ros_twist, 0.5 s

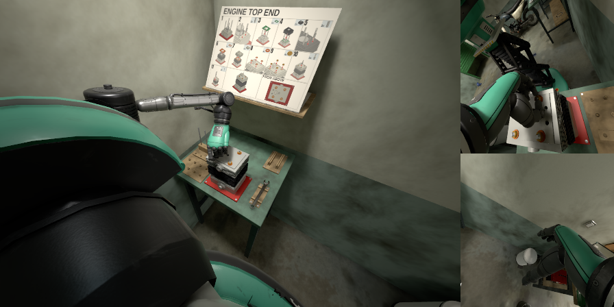R 378 -440 493, 0 0 -100, 100 0 0, 96, tips 15 -12 123, 21 106 124, 4 106 125, -13 107 122, -28 104 102. L 337 394 188, 0 -1 -100, 87 49 0, 4, tips 18 -33 106, 18 -60 108, 7 -44 63, -10 -42 56, -22 -42 51. Base. Head 43 45. Camera 64 55 641, 51 48 -71, 68 -73 -1

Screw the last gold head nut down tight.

right_twist: {linear: {x: 0.000, y: 0.000, z: 0.000}, angular: {x: 0.00, y: 0.00, z: 0.00}}
right_gripper: {position: 0.096}
right_thumb: {thumb_x: 0.000, thumb_y: 0.000, thumb_z: 0.000}
right_index: {index_x: 0.000, index_y: 0.000, index_z: 0.000}
right_middle: {middle_x: 0.000, middle_y: 0.000, middle_z: 0.000}
right_ring: {ring_x: 0.000, ring_y: 0.000, ring_z: 0.000}
right_little: {little_x: 0.000, little_y: 0.000, little_z: 0.000}
left_twist: {linear: {x: 0.000, y: 0.000, z: 0.001}, angular: {x: 0.00, y: 0.00, z: 0.00}}
left_gripper: {position: 0.010}
left_thumb: {thumb_x: -0.002, thumb_y: 0.005, thumb_z: -0.001}
left_index: {index_x: -0.002, index_y: -0.009, index_z: 0.000}
left_middle: {middle_x: 0.000, middle_y: 0.004, middle_z: 0.016}
left_ring: {ring_x: 0.001, ring_y: 0.002, ring_z: 0.011}
left_little: {little_x: 0.001, little_y: 0.004, little_z: 0.009}
cmd_vel: {linear: {x: 0.000, y: 0.000}, angular: {z: 0.000}}
head: {pan: 0.00, tilt: 0.00}
